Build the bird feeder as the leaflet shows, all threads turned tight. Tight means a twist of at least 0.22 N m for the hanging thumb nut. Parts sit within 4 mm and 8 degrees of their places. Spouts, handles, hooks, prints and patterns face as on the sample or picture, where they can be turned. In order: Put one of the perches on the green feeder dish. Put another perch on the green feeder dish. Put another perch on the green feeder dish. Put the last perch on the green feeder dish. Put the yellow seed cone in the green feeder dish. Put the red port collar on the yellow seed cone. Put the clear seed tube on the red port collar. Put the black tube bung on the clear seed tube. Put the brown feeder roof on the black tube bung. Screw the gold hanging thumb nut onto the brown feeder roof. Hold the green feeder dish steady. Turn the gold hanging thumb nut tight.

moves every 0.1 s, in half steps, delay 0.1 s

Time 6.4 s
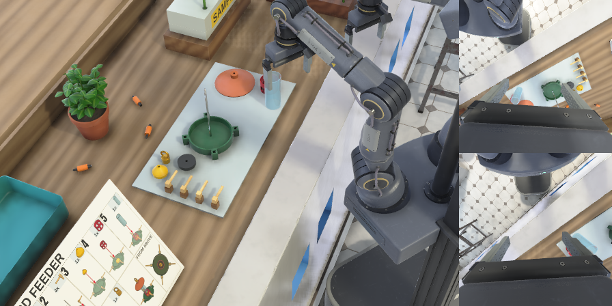C550 R580823624500600500414500450110e656772601 L519797562500600500414500450110e575771516

hold
hold
hold
hold
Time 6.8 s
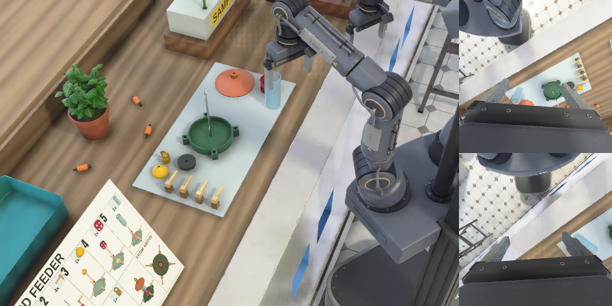C550 R580823624500600500414500449110e655773601 L520797562500600500414500450110e574771516

hold
L496506493500492500460
L489516488500484500460
L476530481500474500460
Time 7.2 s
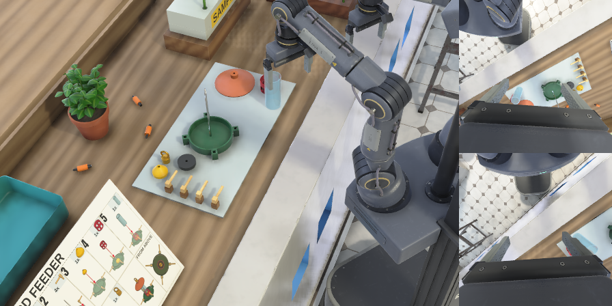C550 R581823624500600500414500449110e655773601 L519798561500600500415500448110e574771516

L472538477500466500500
L466542475500460500460
L465542473501460502460
L465542473501460502460
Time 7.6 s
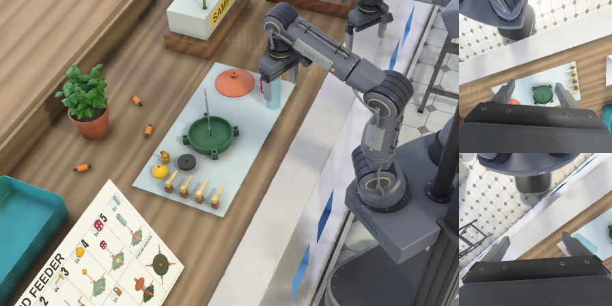C550 R581823624500600500414500450110e655773601 L513805557501600500429500430077e576771517

L467542472500460500460
L468542474500460500500
L466540475500462500500
L465540473498462501500
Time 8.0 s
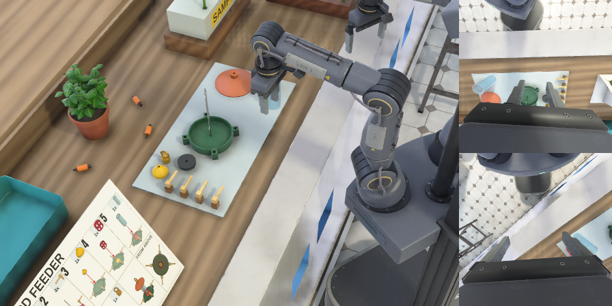C550 R581823624500600500414500450110e655773601 L505816551501600500454501411031e574770519

L465542473499460503500
L468542474501460502500
L467542472500460500500
L465542473500462500500
